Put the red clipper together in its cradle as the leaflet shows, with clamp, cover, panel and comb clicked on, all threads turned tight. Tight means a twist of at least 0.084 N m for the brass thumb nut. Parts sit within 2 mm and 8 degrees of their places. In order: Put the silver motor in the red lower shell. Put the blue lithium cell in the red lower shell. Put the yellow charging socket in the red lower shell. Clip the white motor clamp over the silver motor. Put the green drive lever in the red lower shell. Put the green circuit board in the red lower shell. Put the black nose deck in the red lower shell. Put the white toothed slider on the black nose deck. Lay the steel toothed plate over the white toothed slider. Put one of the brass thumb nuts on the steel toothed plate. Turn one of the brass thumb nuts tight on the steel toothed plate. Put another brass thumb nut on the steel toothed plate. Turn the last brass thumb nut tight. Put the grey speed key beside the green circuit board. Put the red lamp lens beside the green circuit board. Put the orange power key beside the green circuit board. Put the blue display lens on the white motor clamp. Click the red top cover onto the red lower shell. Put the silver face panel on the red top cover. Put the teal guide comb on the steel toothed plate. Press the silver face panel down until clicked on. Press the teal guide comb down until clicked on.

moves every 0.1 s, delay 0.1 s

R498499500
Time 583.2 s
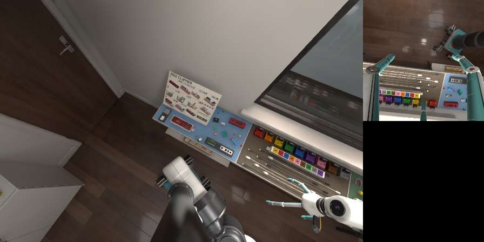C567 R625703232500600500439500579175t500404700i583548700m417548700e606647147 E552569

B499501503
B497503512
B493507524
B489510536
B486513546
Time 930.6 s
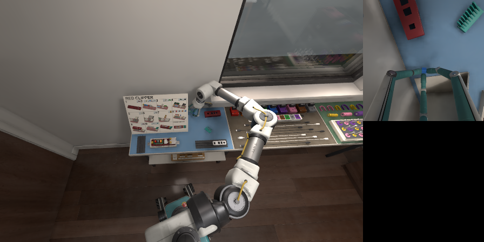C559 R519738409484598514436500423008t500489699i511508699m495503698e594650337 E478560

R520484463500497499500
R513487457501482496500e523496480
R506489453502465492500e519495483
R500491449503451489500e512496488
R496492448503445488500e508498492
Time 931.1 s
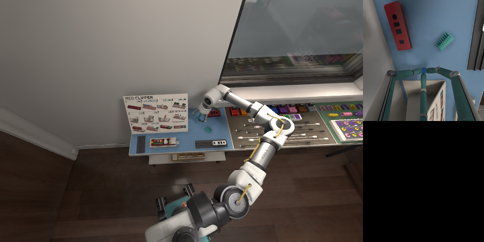C559 R527731391486598512457505410008t500489699i512508699m495503698e607648326 E478560

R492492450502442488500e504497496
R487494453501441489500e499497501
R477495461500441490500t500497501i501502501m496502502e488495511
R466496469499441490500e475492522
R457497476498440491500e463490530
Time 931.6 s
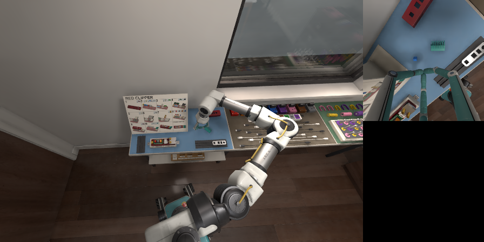C559 R522730371495600507542508409005t500491699i509503698m493504699e604646330 E478560

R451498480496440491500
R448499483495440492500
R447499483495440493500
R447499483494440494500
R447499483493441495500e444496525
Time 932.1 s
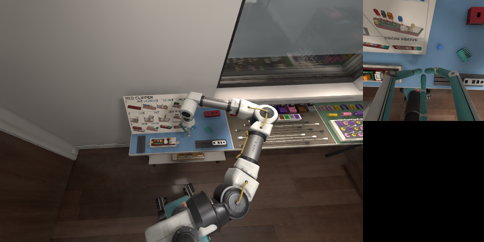C559 R502730363505600500597495476009t500489699i510505699m491505700e581643344 E478560

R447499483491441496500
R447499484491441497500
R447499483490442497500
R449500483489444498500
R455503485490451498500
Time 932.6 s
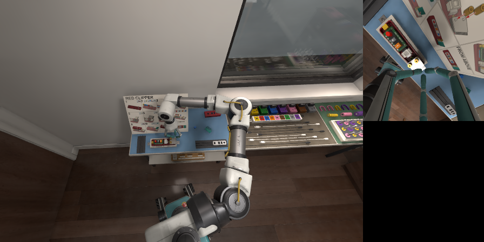C559 R481729356514599495580492560009t500489699i510505699m491505700e555642352 E478560

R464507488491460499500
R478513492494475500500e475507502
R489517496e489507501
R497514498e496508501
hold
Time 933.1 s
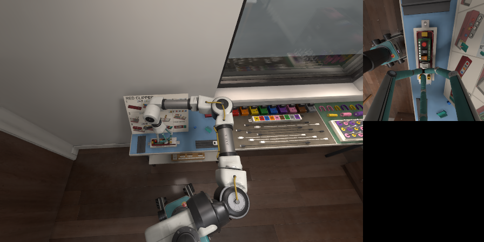C559 R470733352518598491546499589009t500489699i510505699m491505700e544645354 E478560

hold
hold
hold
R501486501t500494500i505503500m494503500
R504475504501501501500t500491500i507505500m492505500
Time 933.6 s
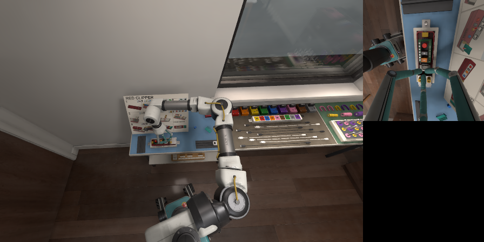C559 R470735352518598491546500589009t500489699i510505699m491505700e544646354 E478560

R520473510502503502500
R539482516503505503500
R554491521503506504500
R561496523503507504500e567498486
R563498523503507503500
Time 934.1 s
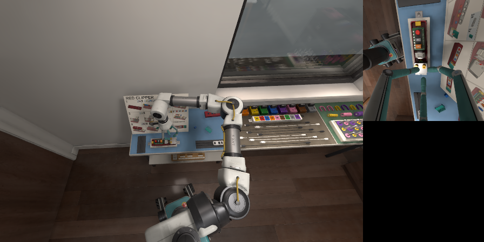C559 R483727359513599494551499586026t500480699i517510699m483510700e564643351 E478560

R563498523503506503500
R562499523502506503500
R562499524502506504500
R559499526502507504500
R554500529503506504500
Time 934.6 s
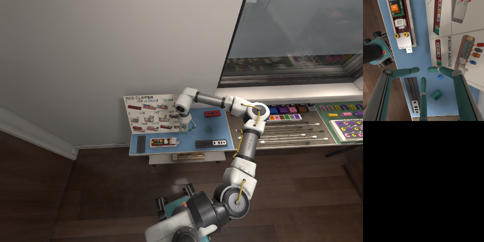C559 R509728370507600496559499581026t500480699i517510699m483510700e589645340 E478560

R541505534503506503500
R528513535503506503500e514506491
R515527526502505503500
R507537514502504503500
R502530504
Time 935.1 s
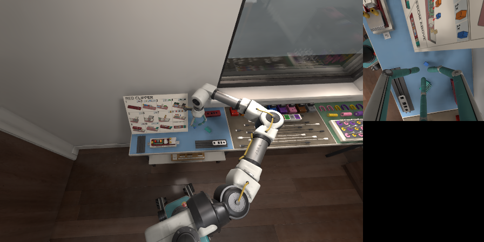C559 R523734383501600499566500575026t500480699i517510699m483510700e596649336 E478560

R500515501501502501500
hold
hold
R499499498
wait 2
R501500501494501506500t500502500i499499500m501499500
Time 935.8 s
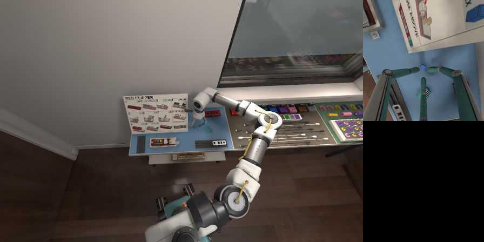C559 R523740384500600500567500574026t500480699i517510699m483510700e596650336 E478560

R503502504488502512500t500505499i495497499m507496498
R505503506484503516500t500502500i499499500m501499500
R505504507482503518500t500505499i494496499m507496498
R505504507482503519500t500498501i502501501m497502501
R504504507482503519500
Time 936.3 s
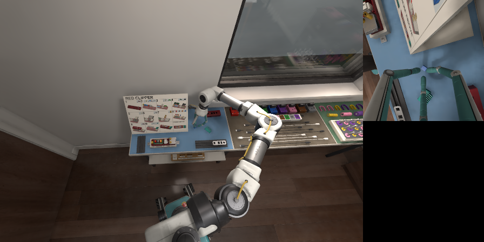C559 R523741385481596481567527569016t500485699i513507699m488507698e598656335 E478560

R504505506482503519500
R503505506483503517500
R502503504488502512500
hold
hold
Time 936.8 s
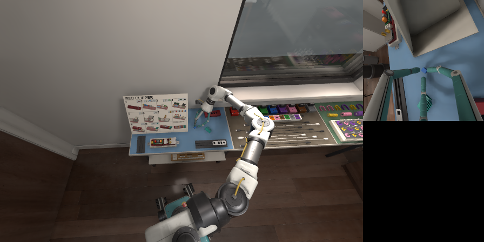C559 R523743386458582460559558556023t500482700i515509700m485509700e594664336 E478560

hold
R499499498500500500500
hold
R498501497
R497505495
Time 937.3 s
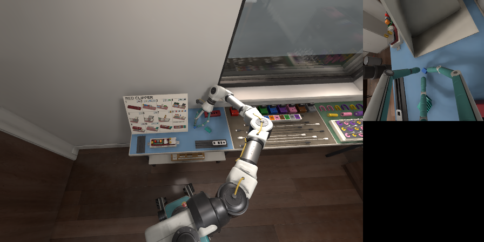C559 R523743386457581460558559556023t500482700i515509700m485509700e594664337 E478560

R495508493
R494510493
R495508493
hold
R498501497
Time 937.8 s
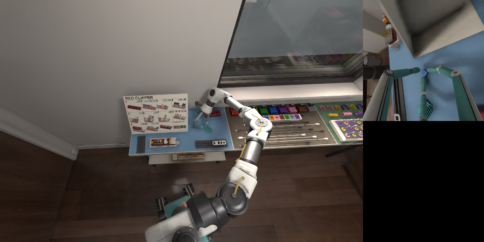C559 R521747384457581459558559556023t500482700i515509700m485509699e594665336 E478560

hold
hold
Rt500506500i496498500m504498500
hold
Ri496498500m504498500
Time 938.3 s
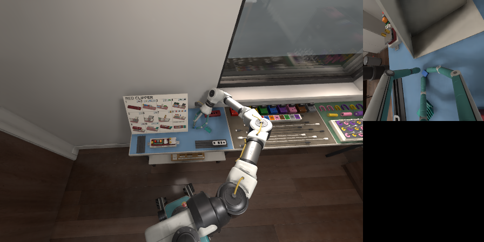C559 R521747384457581460559559556016t500487700i513507699m487507699e594665336 E478560

Rt500503499i496498499m504498499
R500498499t500504498i494497498m506497498e498498502
R500496499t500499500i498500500m502499500
R500492499t500498500
R500490498t500498501
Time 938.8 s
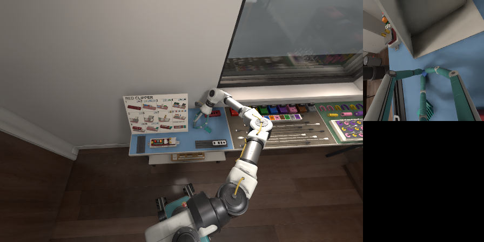C559 R521746384457581460559559556012t500489699i512506699m488505699e594664336 E478560

R499488498i497500500m503501500
R499487499
R499489499
Ri496499499
Rm504499499
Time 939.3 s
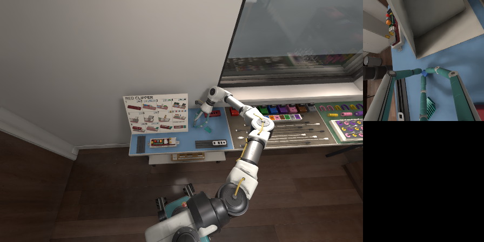C559 R521742384457581460559559556013t500488699i512506700m488507700e595663336 E478560

hold
hold
R499496493506499496500i496499498
R499495487512498491500m504499498
R498493482517497488500i495499498m505499498
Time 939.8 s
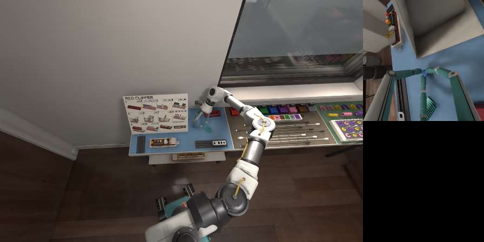C559 R521742382461585464560553560012t500488699i511506700m489506700e597661334 E478560

R498493480518497486500
R497494481519497485500
R497496481520497484500
R497497480521497483500
R497498480521497482500m505499498
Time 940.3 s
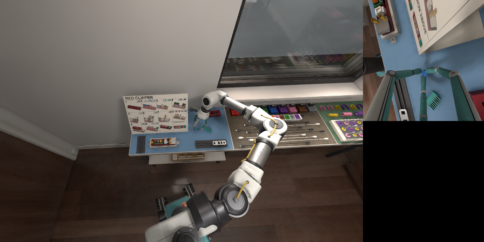C559 R522741377483598489566519573012t500488699i511506700m489506700e603654330 E478560

R497499480521497481500m506499498e495486504
R496500481521497480500i494499498
R496501481521497480500i494499499m506499499
R497502481520497481500
R497504482519498482500
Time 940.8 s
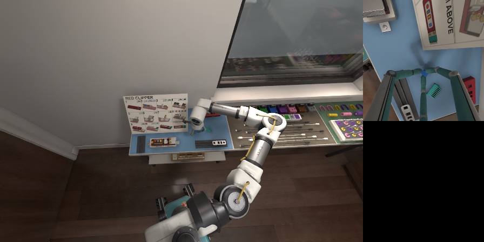C559 R523742371512597520562477575012t500488699i511506700m489506700e598649335 E478560

R498504482518498482500i493499498
R498505482516499483500
R498505483514499485500
R498506488510499489500m507498498
R499506493
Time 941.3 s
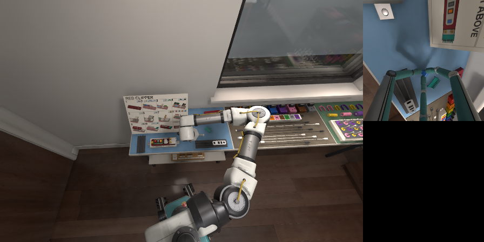C559 R524744366531586540552449569012t500488699i511506700m489506700e585649343 E478560

R500506497
R500506498
R499505499
R499503499i493500497
Ri492500497
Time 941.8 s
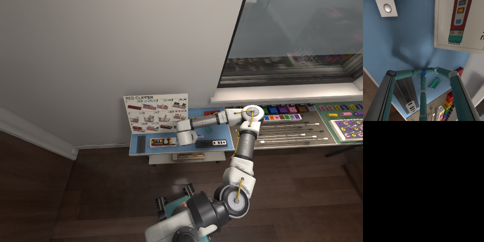C559 R524747366534584543550445567012t500489699i511506700m489506700e580651346 E478560

Rm508499497
hold
Rt500499500
Rt500498501
Ri492499498
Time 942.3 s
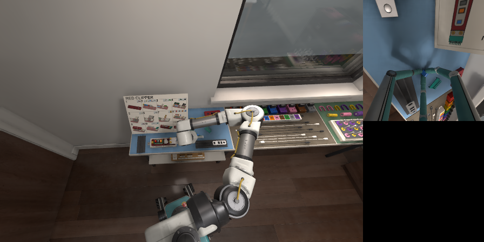C559 R524747366534584543550445567011t500489699i511506699m489506699e580651346 E478560

Rt500492501i497502499m503502498
Rt500491501i498502499m503503498
Rt500490501i499502499m502503498
Ri499501499m502502499
Rt500489502i500502499m500502500
R499499498t500489502i501501499m499502500
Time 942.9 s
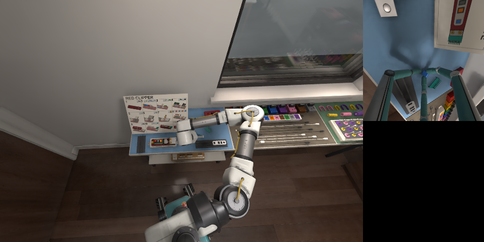C559 R524747366534584543550445567017t500486698i512509699m489509698e580651346 E478560

R498496496t500488502i501501499m498501500
R496494495i502500500m498500500e500494501
R495491493t500490502i502500501m497499501
R494489493i502499501
R495489493t500497501i502499501
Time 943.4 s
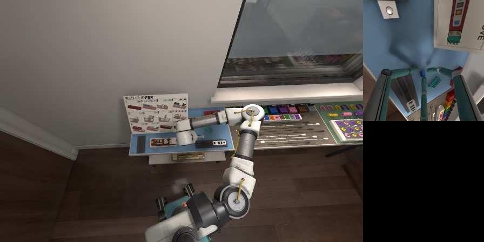C559 R523744364534584543550445567028t500475700i515510699m485510699e579648346 E478560

R497492495t500506500
Rt500508499
Rt500507499
hold
hold
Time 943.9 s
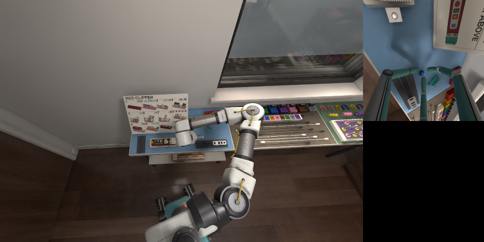C559 R523742363534584543550445567025t500481700i516509699m485510699e579648346 E478560

R503497499502508512500t500502500i499499500m501499500
R508495499505516523500t500509497i490495497m509494497
R513493499505522532500t500503500i498499500m501499500
R514493499504523535500t500506498i493496498m506496498
R513494500500523537500t500497502i503502502m496502502
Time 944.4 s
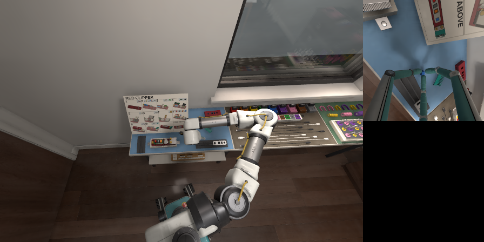C559 R525741363515590542578463551014t500487699i511506698m489507698e599650335 E478560

R512495500498522538500t500498501m498501501
R512497500495521538500
R513499501493520537500i502501500
R513500501490519536500
R513500501488518536500
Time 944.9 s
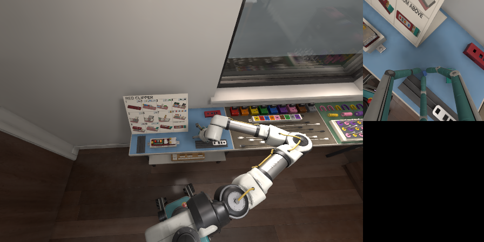C559 R527740363481591536596510526018t500485700i513508699m487508699e620654311 E478560

R512501502486517535500
R512503503484516534500
R512504504483514531500
R512506504483513529500
R512506504482511527500
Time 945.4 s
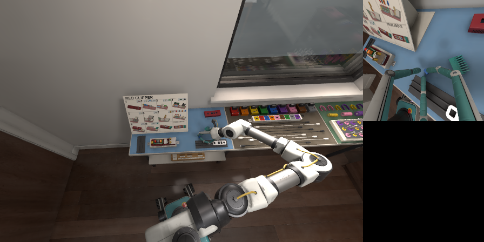C559 R530742363442578523579561492018t500485700i514508699m487508699e632656287 E478560

R511506503483509524500
R507504503488506516500
R503501501
R499498499499501503500
hold
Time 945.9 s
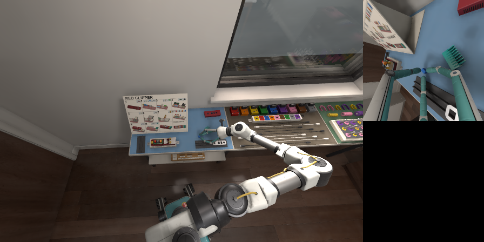C559 R532743364428567517563574476018t500485700i514508699m487508699e632657285 E478560

hold
hold
R496501499
R492505499
R489507500
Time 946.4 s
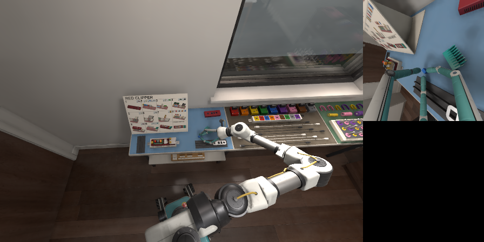C559 R531743364428567517563574476018t500485700i514508699m487508699e632657285 E478560

R489508500
R492505500
hold
hold
hold
Ri500501501
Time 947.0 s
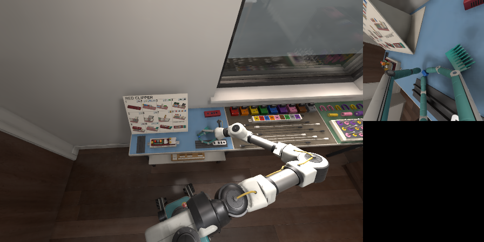C559 R528746364428567517563574476018t500485700i513507699m487507699e631657289 E478560

hold
R498498499m499501501
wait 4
R499499500t500503500i498499500m504498499
Rt500503499i497499499
Rt500506498i493496498m507496497
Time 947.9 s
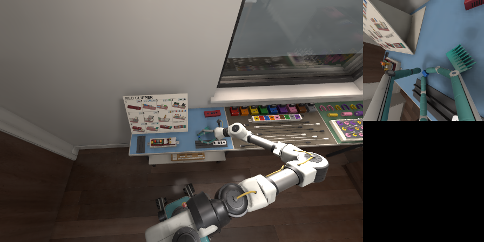C559 R528746364428567517563574476016t500486700i512507700m487507700e631657289 E478560

R500498499t500505498i493496498m506496498
hold
hold
R499498499
R499496499
R499494499
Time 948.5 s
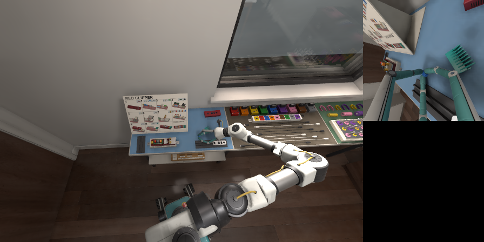C559 R528746365428567517563574476008t500491698i509504699m490504699e631657289 E478560

R499491499
R499489498
R499488498
R500488498
R500490499
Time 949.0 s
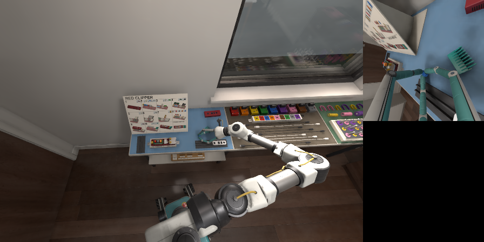C559 R528743365428567517563574476008t500491698i509504699m490504699e631657288 E478560

hold
hold
hold
hold
R494497498505495492500
R489495498509490484500
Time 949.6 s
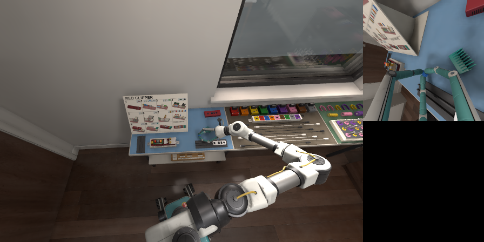C559 R528741365428567517563574476008t500491698i509504699m490504699e631657288 E478560

R484493498512486477500
R484493499512485474500
R485494499510485472500m505499498
R485495500509485470500
R485496501507485469500
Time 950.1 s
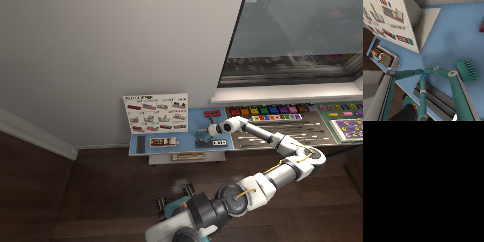C559 R524740364447583516585553499008t500491698i509504699m490504699e628656297 E478560

R485497501505485468500i495499498e464492559
R484497501503485468500
R484498500501485469500
R484500500499486470500
R484501500498487471500
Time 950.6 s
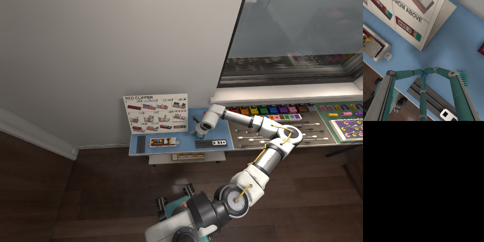C559 R520741365490598514597506525007t500491698i509504699m490504698e606652328 E478560

R484502499497488472500
R484503499497489473500
R485504499496491475500m505500499
R486505499495492478500
R490505499496495485500
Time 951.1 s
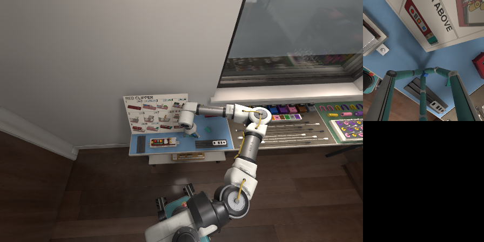C559 R516743365527596511586471541008t500491698i509504699m490504698e579650346 E478560

R495506498m505499499
R499506498
R501506499
R500504499
R499503499
